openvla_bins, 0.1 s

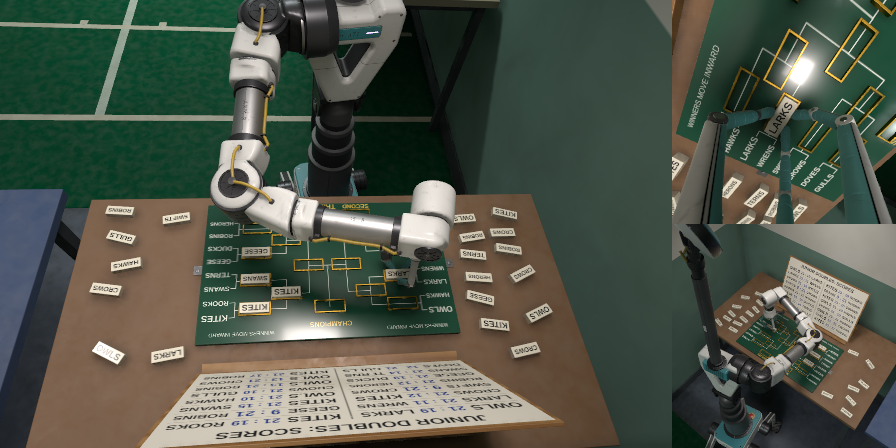R 153 115 1005, -8 50 86, -7 -86 50, 25, tips 0 -22 200, 13 11 198, -14 11 198. Base. Camera 1743, 8 -50 -87

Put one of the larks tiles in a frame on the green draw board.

128 128 128 128 128 128 15 128 123 130 130 131 130 126 131 130 128 128 128
